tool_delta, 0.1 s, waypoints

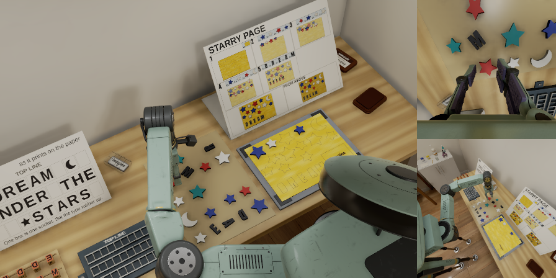R -164 1244 805, 1 100 0, 30 0 -95, 43. Base. Camera 2147, -4 80 60, 100 5 0

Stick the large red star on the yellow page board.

R489501506500499500500 B500500500
